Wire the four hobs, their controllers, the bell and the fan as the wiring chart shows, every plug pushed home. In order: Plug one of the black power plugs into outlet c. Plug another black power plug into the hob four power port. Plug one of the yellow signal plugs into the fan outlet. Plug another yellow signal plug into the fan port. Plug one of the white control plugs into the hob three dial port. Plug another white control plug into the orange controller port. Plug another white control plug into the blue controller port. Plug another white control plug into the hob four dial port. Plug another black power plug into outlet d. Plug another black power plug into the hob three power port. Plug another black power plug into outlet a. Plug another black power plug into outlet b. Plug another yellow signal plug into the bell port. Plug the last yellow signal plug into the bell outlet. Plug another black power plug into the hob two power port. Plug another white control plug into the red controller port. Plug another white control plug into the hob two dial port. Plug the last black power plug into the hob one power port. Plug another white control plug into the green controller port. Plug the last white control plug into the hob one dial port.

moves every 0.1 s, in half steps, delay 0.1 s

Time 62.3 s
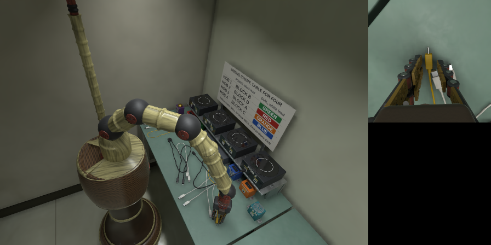C541 R564786369499600495403500524030e507631392

hold
hold
R496496502
hold
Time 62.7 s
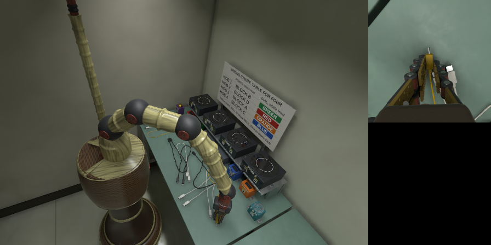C541 R564786369499600495403500524014e507631392

hold
hold
hold
R498488502500498500500
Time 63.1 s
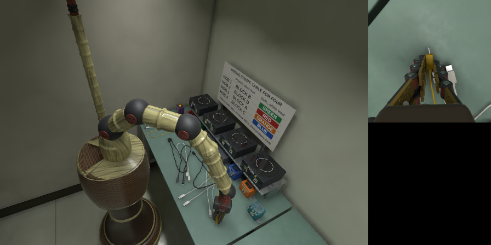C541 R564786369499600495403500524013e507631392

R498476500500494500500
R504464500500484500500
R514458499500468500500
R526458500500450500500
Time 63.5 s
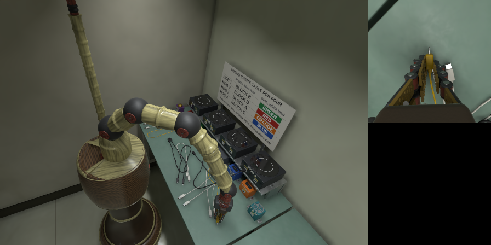C541 R565781369499600495401500516013e506628393

R536462497500436500500
R538468497500426500500
R540474497500422500500
R540480499500422500500
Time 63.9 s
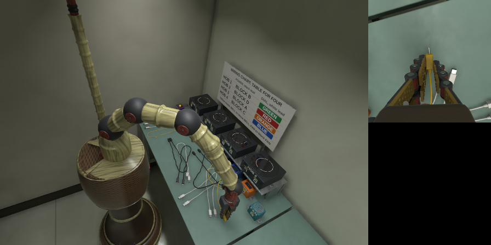C541 R573774368502600495405500467013e507625393

R540486499500422500500
R540490499500422498500
R540494497500422498500
R538500499498422498500
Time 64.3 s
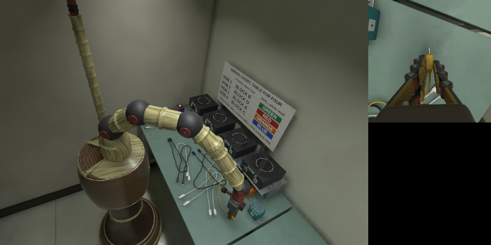C541 R584772368504600498444500417013e509629393

R538506499498422498500
R540510499500422498500
R540514501500422500500
R540520501500426500500
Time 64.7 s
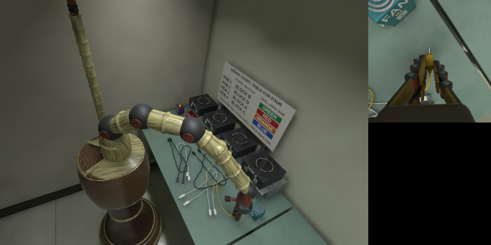C541 R593775367505600500499500400013e513637392

R536524503500434498500
R534522506500444498500
R531514508500458498500
R531506512500474498500
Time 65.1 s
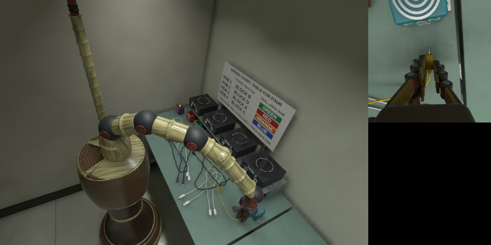C541 R601780368504600503539501408013e517647392

R527500516500488498500
R521496513
hold
hold
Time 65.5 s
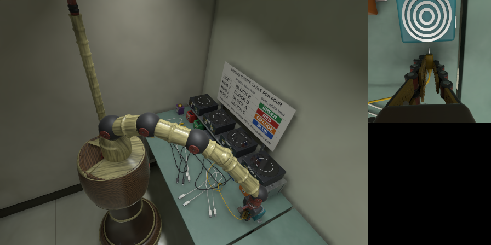C541 R606781370504600503544501410013e519651393

hold
hold
R504494506498496502500
R513494511496494504500
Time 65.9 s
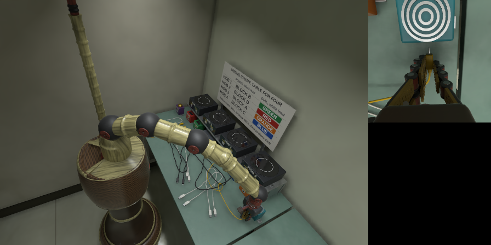C541 R606781370504600503545501411013e519652393

R519494513
R519496515
R513494509
R504494506
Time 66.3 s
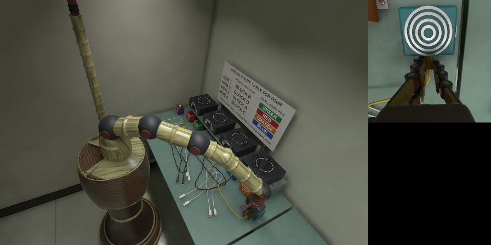C541 R610781372502600501546500411013e521656395

hold
hold
R509494507
R519494513
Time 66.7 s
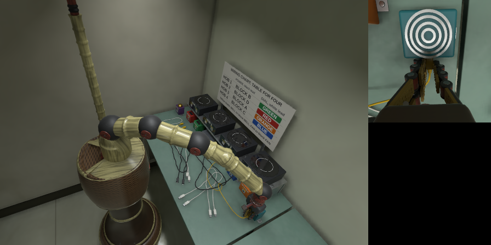C541 R610781372502600501546500411013e521657395

R519494513
hold
hold
R500494502
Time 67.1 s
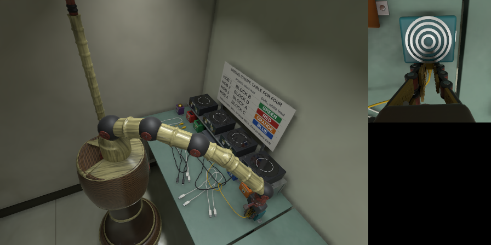C541 R612781373501600501546500411013e522660396

R494494500
R492494501
hold
hold
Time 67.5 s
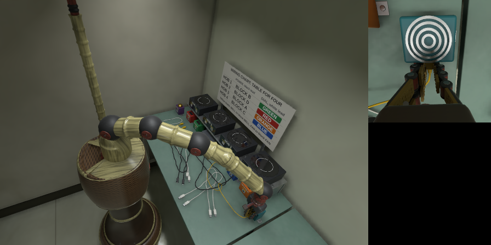C541 R612781373503600501546500411013e521657396

R494492502500500500537
hold
hold
hold
hold
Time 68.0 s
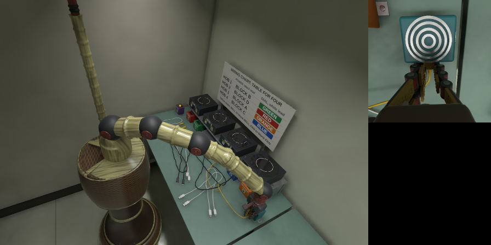C541 R611781373503600501546500411016e521657396

hold
R496498500
hold
hold
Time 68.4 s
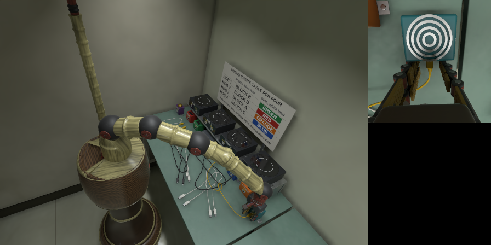C541 R611781373503600501546500411045e521657396

hold
R496486500
R494470500500502500500
R484456503500510500500
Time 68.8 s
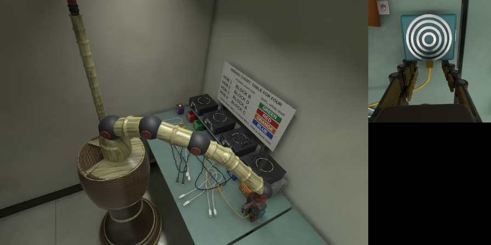C541 R611779373503600501546500411050e521655395

R466452506500524500500
R445454512500540500500
R427458515500554500500
R419466518500564500500
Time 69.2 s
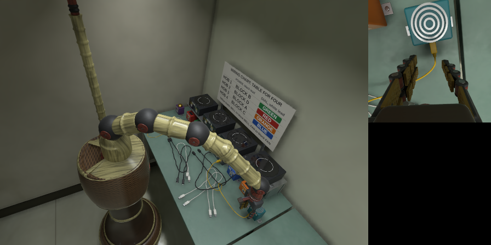C541 R601770375504600500520500402050e516637397

R421474518500568500500
R425478517502570500500
R427482517502572502500
R429484517502574502500
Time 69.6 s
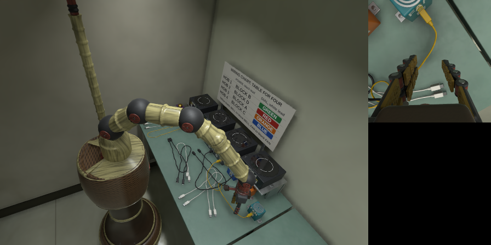C541 R585766378504600499469500405050e508623399

R431486517500574502500
R433488517500574502500
R433490517500574502500
R433492517500574500500
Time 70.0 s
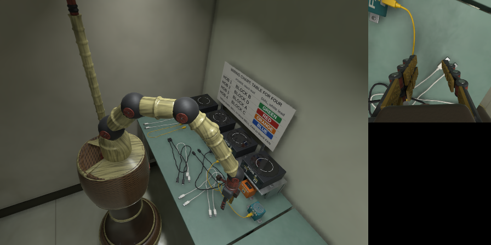C541 R571764382503600497424500436050e503614401

R433492515500574500500
R433494515502574500500
R433496517502574500500
R431498517500574502500
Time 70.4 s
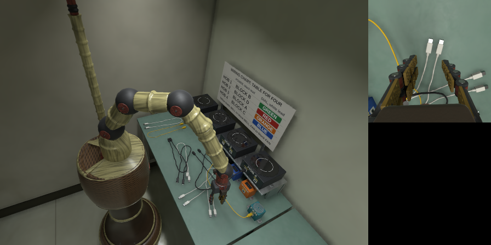C541 R557763385501600496401501485050e497608403

R431498517500572502500
R429502519500572502500
R425504519500572500500
R421508520500570500500
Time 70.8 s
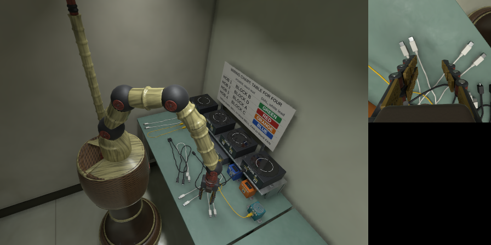C541 R542764388499600496407500538050e492604404

R419512520500566500500
R423518519500558502500
R433522517500548502500
R451524513500534500500
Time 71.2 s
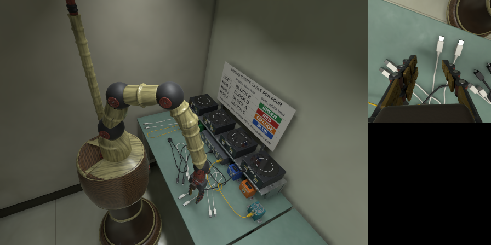C541 R527768392497600497432500573050e488603405

R470524508500520500500
R484518505500510500500
R494508502500504500500
hold
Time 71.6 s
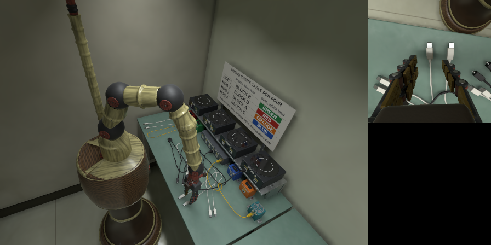C541 R523773393497600497440500580050e489605404

hold
hold
hold
R496514500500500502480
R494532498498500502500
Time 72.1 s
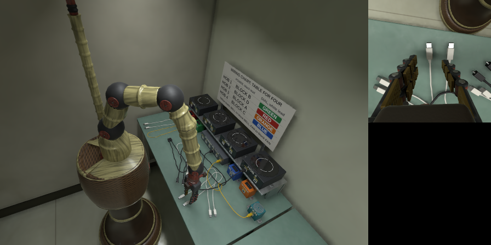C541 R523774393496600497440500580050e490606404

R492546499
R496546500
R496538502
R498524502
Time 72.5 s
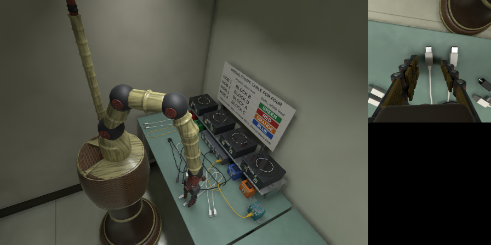C541 R522784393495600496440500580038e494615403

R496510502
R498500500
hold
hold
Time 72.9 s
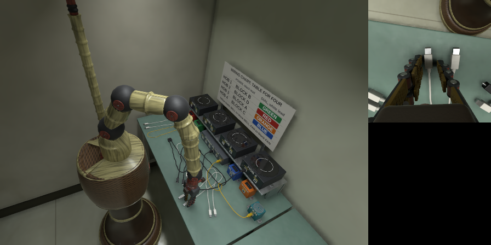C541 R522785393495600496440500580030e495616403

R498496500500500500470
hold
hold
hold
hold
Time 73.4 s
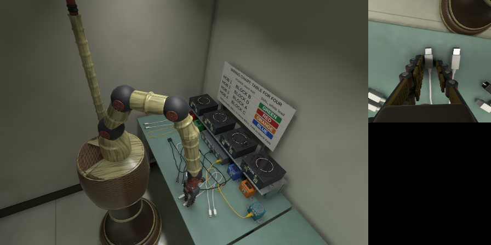C541 R522785393495600496440500580019e495616403

hold
hold
hold
R498494502
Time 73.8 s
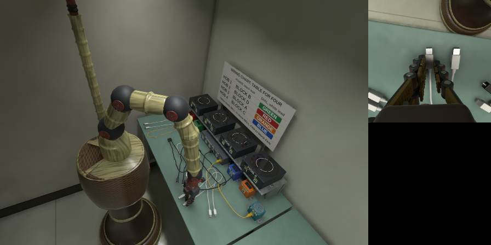C541 R522785393495600496440500580015e495616403

R498478502
R500456502
R500424502
R498400504
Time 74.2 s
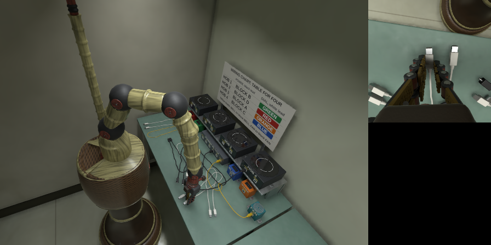C541 R522777393496600496439501580015e491609404

R501382508
R503372510
R507368512500496502500
R507368512500490502500
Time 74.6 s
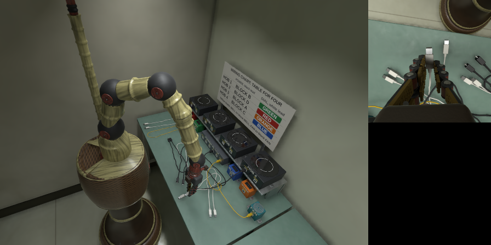C541 R523755394497600496439501579015e481595408

R507370512500478502500
R505370510502466502500
R503374508502454502500
R502376506502444502500
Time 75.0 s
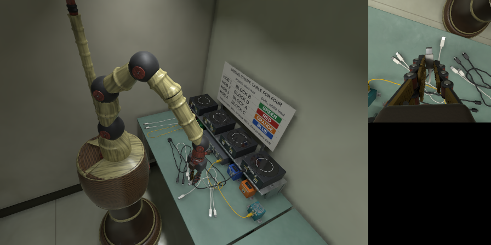C541 R525724396498600495422501563015e460576414

R500380504500436502500
R498382502500430502500
R498388502500424502500
R498390500500422502500
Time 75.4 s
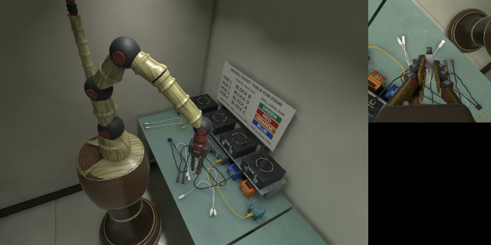C541 R525700397500600495402501517015e444567418

R498394500500420502500
R498396500502418502500
R498398500502416504500
R498400500500414504500
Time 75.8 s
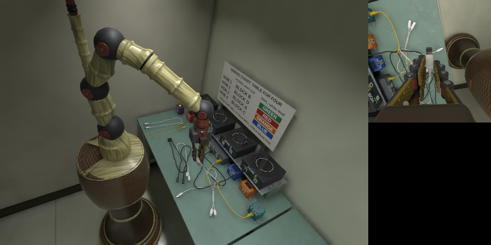C541 R525679397502600497409501459015e432562421

R500402500500414502500
R498402500500414502500
R498402500500414502500
R496402500500414504500
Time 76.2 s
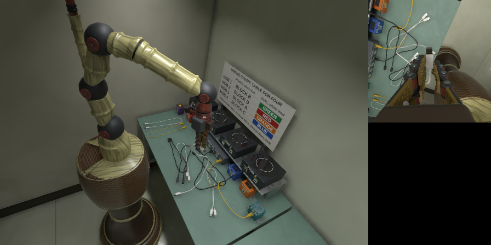C541 R525658397503600498451500413015e425560422

R498402500500414502500
R498404500500416502500
R498410500500422502500
R498416500500428502500
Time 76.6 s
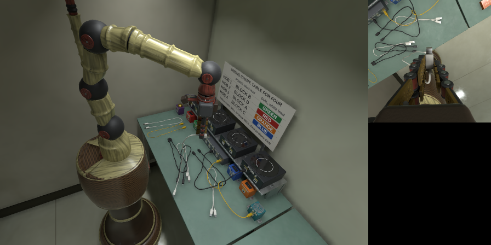C541 R525638397503600500510500400015e423558423

R498424500498436502500
R498430500498442502500
R498436500498450500500
R498442500500456500500
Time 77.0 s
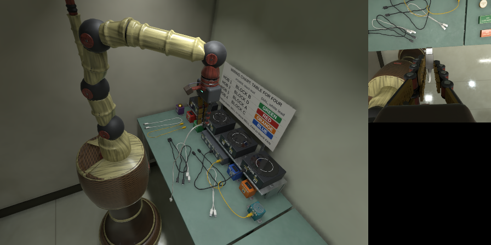C541 R526625397502600500547500412015e423558423

R496442500500458500500
R496442500498458500500
R496440498498458500500
R498438500498460500500
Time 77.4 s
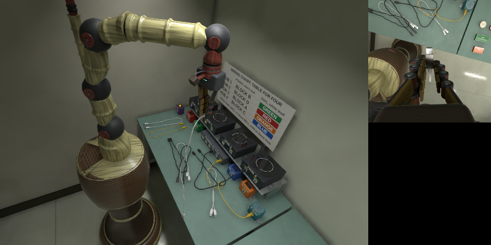C541 R525612397502600500575499434015e424557423

R498436500498460498500
R498430500498458496500
R496420500498456496500
R496412500496456494500
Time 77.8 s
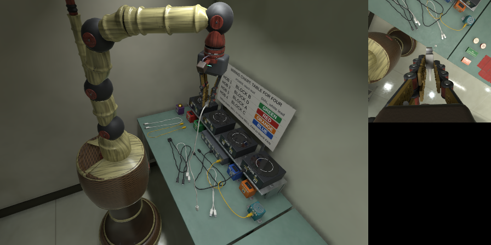C541 R526599397504600500590497456015e425557422

R496416500495462492500
R496424500495468492500
R498440500496478494500
R498458500496486496500
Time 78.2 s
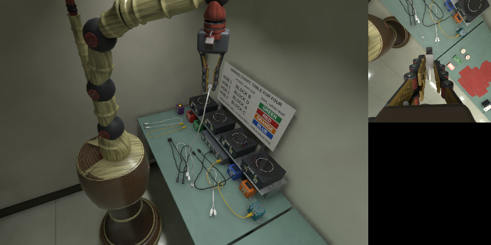C541 R526581397509600498598490483015e427556422

R498478500
R498490500500498498500
R496498500
hold
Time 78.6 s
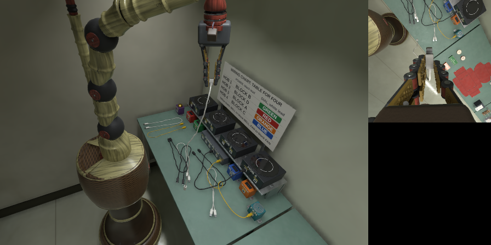C541 R526579397510599497599489487015e428556421

hold
hold
hold
hold
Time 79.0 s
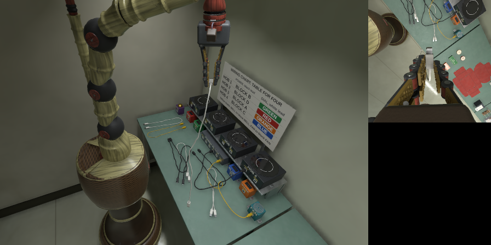C541 R526579397510599498599489486015e428556422

hold
hold
hold
hold
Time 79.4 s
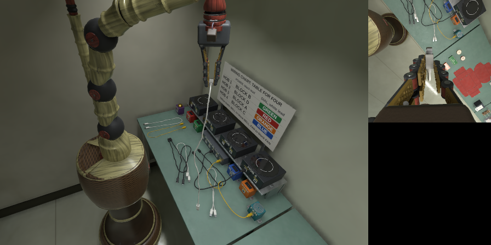C541 R526579397510599498599489486015e428556422

hold
hold
hold
hold
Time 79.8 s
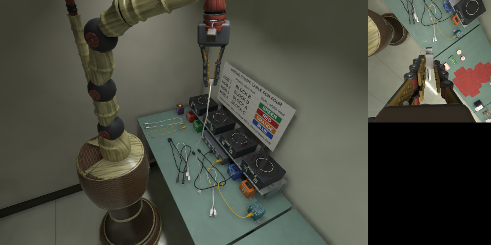C541 R526579397510599498598489486015e428556422

hold
hold
hold
hold
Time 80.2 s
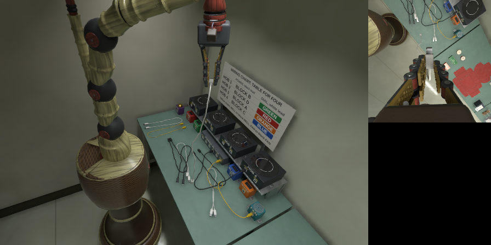C541 R526579397510599498598489486015e428556422

hold
hold
hold
hold
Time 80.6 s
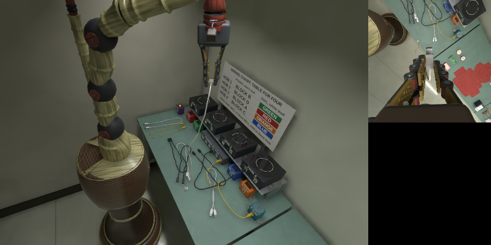C541 R526579397510599498598489486015e428556422

hold
hold
hold
hold
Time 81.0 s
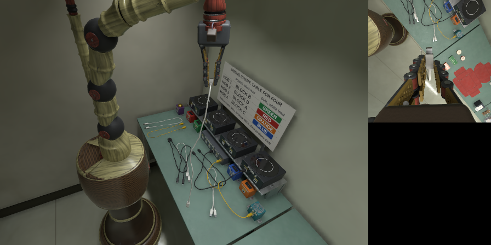C541 R526579397510599498598489486015e428556422

hold
hold
hold
hold
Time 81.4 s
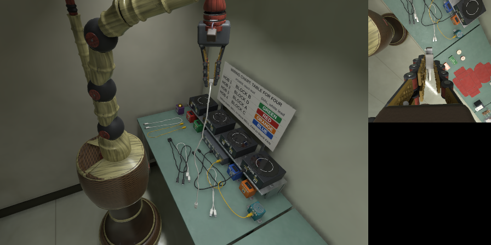C541 R526579397510599498598489486015e428556422

hold
hold
hold
hold
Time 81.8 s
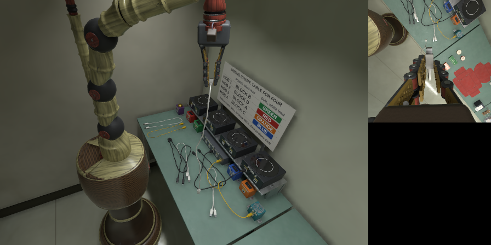C541 R526579397510599498598489486015e428556422

hold
hold
hold
hold
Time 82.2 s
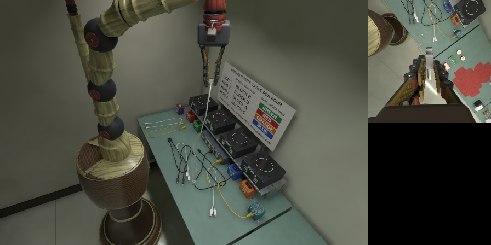C541 R526579397510599498598489486015e428556422

hold
hold
hold
hold
